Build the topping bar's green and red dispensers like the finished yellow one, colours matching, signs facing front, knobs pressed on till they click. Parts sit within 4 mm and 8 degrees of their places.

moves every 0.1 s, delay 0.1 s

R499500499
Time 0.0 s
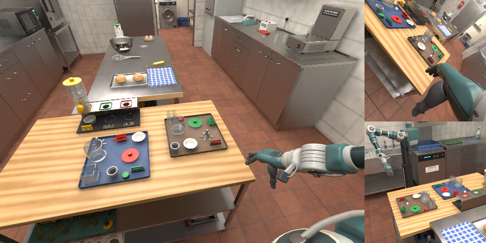C541 R574642339501600501450500586096t515488623i521606624m504606625r487607622l472604602e610530273 E470541

hold
Ri501500500r500489501l500498501
Ri502500500m501500500r500458494l502476507
Rm502500500r502436467l506446496
Rm502500500r503448447l507438468
Ri501500500r502476456l504462454
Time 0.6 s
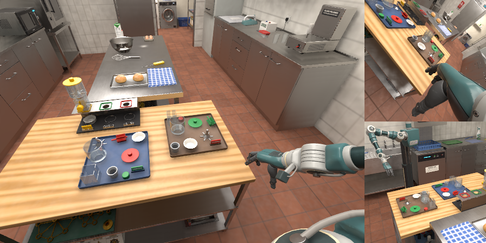C541 R574642339501600500450500586096t515488623i523605624m505606625r488564614l474578609e610530273 E470541

Rl502488463
Rl500500484
Ri500498501r500501495l501500494
R499498499500507502500t500505501i500495501m500495500
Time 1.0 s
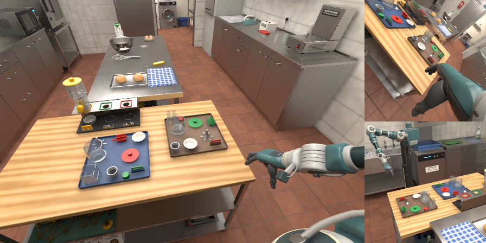C541 R574642339501600500450500586096t515488623i524605624m506606625r490539570l479539562e610530273 E470541

R498495500500518505500i500495501
R497492500500526507500t500504501m500495500e515527467
R497492499499529508500t500506501i500498500m500499500
R496493500499531508500t500501500i500500499m500499500
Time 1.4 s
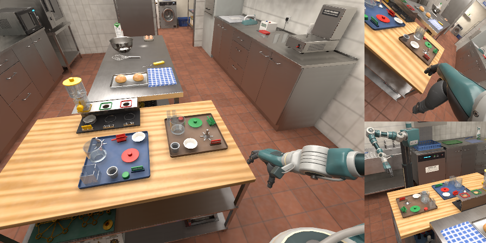C541 R573640340494600501470497595094t515492624i524600625m506602625r490540566l479539559e614537264 E470541

R495493501500531508500i500501500
R495492501500531508500i500501500
R495492500500532508500t500499500
R495493500499532508500
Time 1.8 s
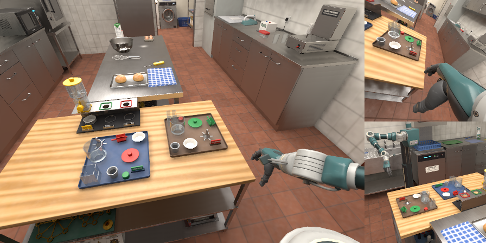C541 R572637340483598506515497599092t515494624i524601625m506601625r490540566l479539559e618549254 E470541

R494493500500531508500
R494493500500531508500
R493492500500532508500
R493493499500532508500
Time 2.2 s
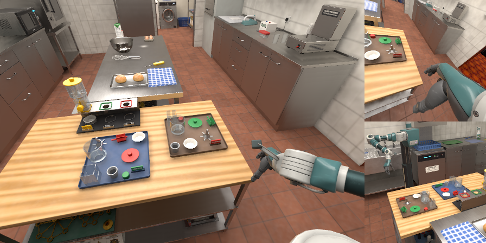C541 R570634341476596515557501582092t515493624i524600625m506601625r490540566l479539559e618556255 E470541

R493493500500532507500
R493493500500532507500e496511525
R492493500501532507500
R492493499501532507500
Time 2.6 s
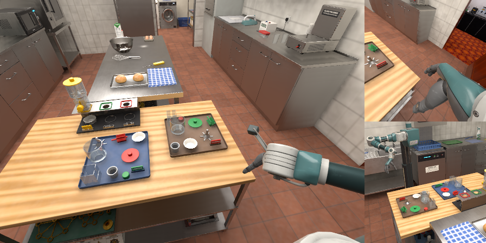C541 R567630341475593528587509548092t515493624i524600625m506601625r490540566l479539559e617560264 E470541

R492492499501532506500
R492492499501532506500
R492492500501532506500
R492492500501533506500
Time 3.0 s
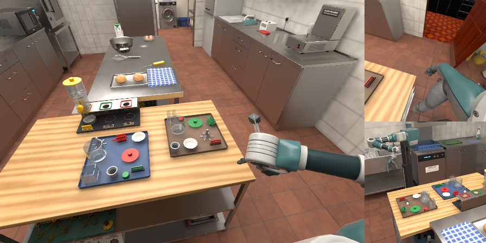C541 R565627341482590540598518504092t515493624i524600625m506601625r490540566l479539559e614561277 E470541

R492491500501533505500
R492490499501532505500
R493490499501532504500
R494490499502533504500
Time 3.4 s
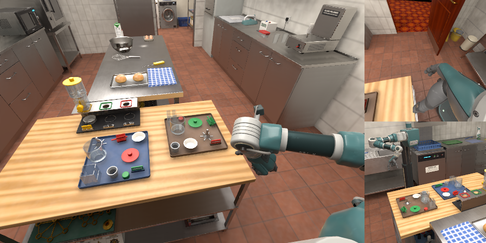C541 R562623341495588547588526460092t515493624i524600625m506601625r490540566l479539559e608559289 E470541

R495489499502533503500
R496488499502533503500
R496488499502533503500
R497488499501533502500
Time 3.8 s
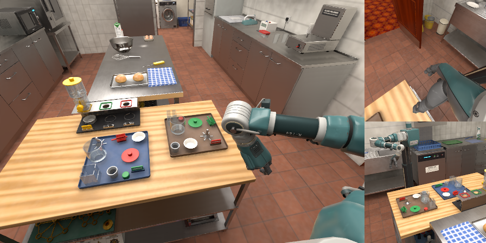C541 R561619341514587548558531425092t515493624i524600625m506601625r490540566l479539559e604557297 E470541

R498488501501533501500
R500488503501533501500e495495507
R501489504501532501500e496495504
R502490505501532500500e496495503
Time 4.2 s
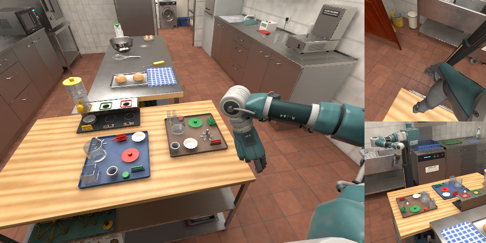C541 R561614342533587537516534407092t515493624i524600625m506601625r490540566l479539559e601556301 E470541

R503491507501533499500e496497504
R504491508501533499500e495498504
R504491508500532498500e496498504
R503490508500532498500e496497503
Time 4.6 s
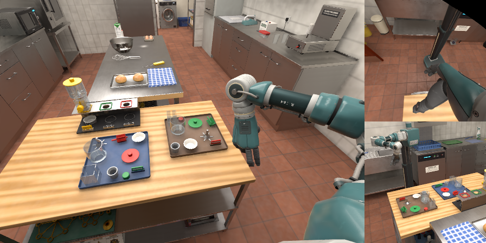C541 R563611345547586519472535410092t515493624i524600625m506601625r490540566l479539559e599554303 E470541

R501488508499533498500e496496504
R500489506499528498500
R499493502500515499500
R499498499500504499500
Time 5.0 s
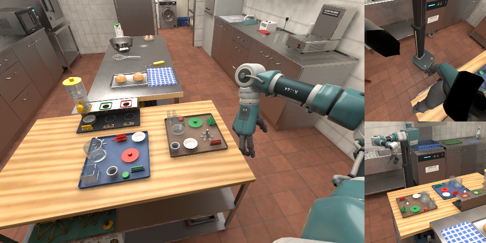C541 R564606347552585495437535431092t515493624i524600625m506601625r490540566l479539559e598552304 E470541

hold
hold
hold
hold
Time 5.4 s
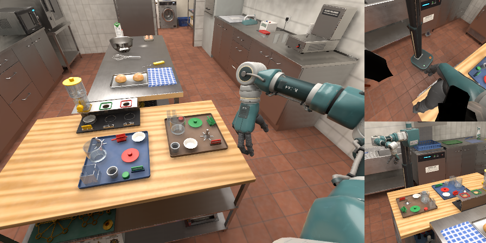C541 R564606347553585493434535433092t515493624i524600625m506601625r490540566l479539559e598552304 E470541

R500499497
R499499496
hold
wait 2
B501501500
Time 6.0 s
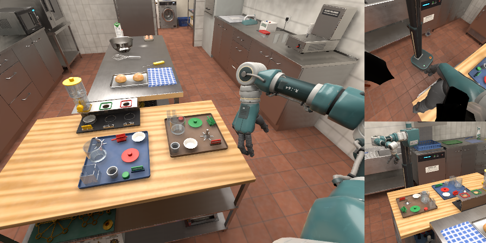C541 R564606347553585493435535433092t515493624i524600625m506601625r490540566l479539559e598552304 E470541

B504504500
B509510500
B515516501
B521522501
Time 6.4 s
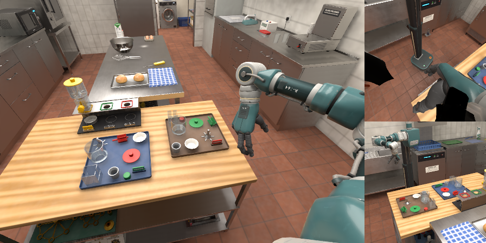C541 R563606347553585493434535433092t515493624i524600625m506601625r490540566l479539559e598552304 E470541

B527527502
B532533501
B536537502
B539541502
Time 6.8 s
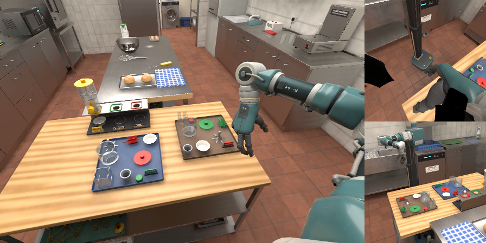C541 R563606347553585493435535433092t515493624i524600625m506601625r490540566l479539559e600552304 E470541

B543545502
B546548501
B548550502
B549552503
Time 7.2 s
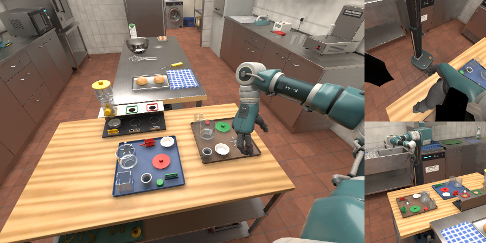C541 R563606347553585493435535433092t515493624i524600625m506601625r490540566l479539559e601552304 E470541

B551553502
B552554502
B552553502
B550552502
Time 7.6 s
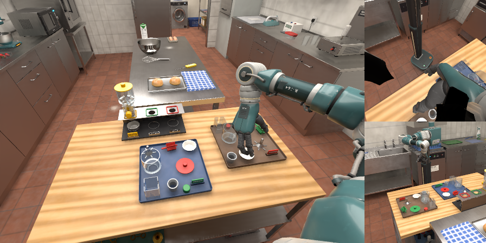C541 R564606347553585493435535433092t515493624i524600625m506601625r490540566l479539559e602552303 E470541

B549551502
B547549502
B544546502
B540542502
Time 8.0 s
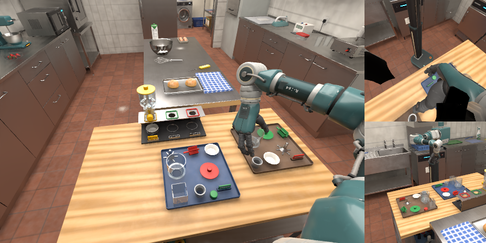C541 R564606347553585493435535433092t515493624i524600625m506601625r490540566l479539559e602552303 E470541

B537538502
R501499498 B533534501
B528529501
B522524501
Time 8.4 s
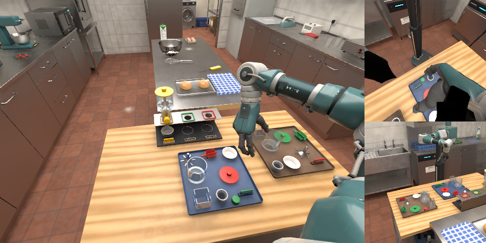C541 R564606347553585493435535433092t515493624i524600625m506601625r490540566l479539559e601552303 E470541

B517518501
B512512500
B506506500
hold
